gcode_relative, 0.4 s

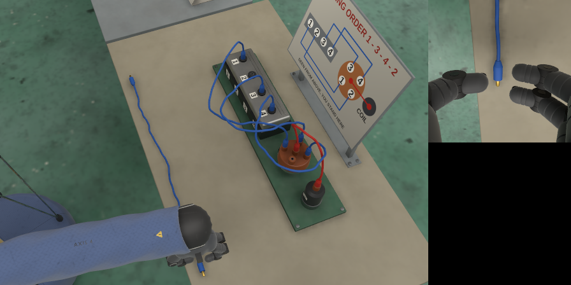R -225 -858 64, 3 -4 -100, 33 -94 5, 26, tips 0 -25 159, 15 23 160, -15 23 160. Base. Camera -581 -921 1251, 52 2 -85, 3 -100 -1

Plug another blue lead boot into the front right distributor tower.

G91 G1 X-4.1 Y0.3 Z-12.7 A0.7 B0.5 C0.3 S25.7
